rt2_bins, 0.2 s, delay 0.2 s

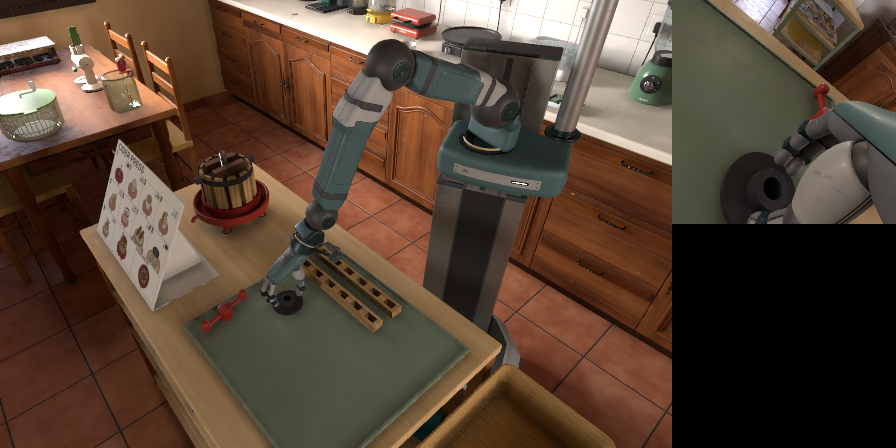R 530 -347 856, 0 0 -100, 79 -61 0, 48, tips 15 16 124, 21 78 125, 4 79 126. Base. Camera 1173 113 1715, -70 -34 -63, -43 90 -2

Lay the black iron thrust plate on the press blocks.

0 128 128 128 128 128 128 134 128 130 128 128 127 128 128 126 128 128 128 128
